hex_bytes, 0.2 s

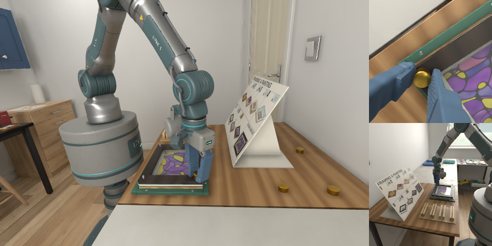R 6 304 441, -5 100 6, -55 -8 83, 24. Base. Camera 352, -3 32 95, 100 8 0

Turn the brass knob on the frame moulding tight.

7C17F27FF7F3790D89FFF800800800
